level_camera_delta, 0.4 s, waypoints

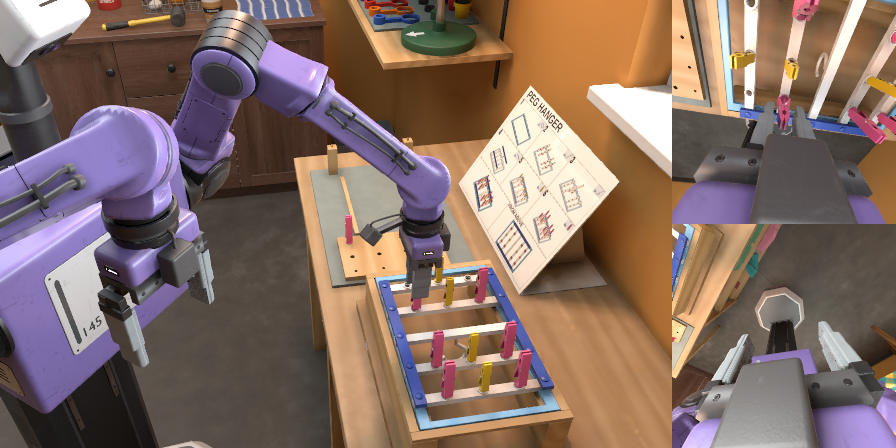R -191 486 476, 0 100 0, -51 0 -86, 94. L 122 734 796, 1 100 0, 15 0 -99, 28. Base. Camera 910, -1 60 80, 100 2 0

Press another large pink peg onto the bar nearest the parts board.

R500500500 L501473505500500501500
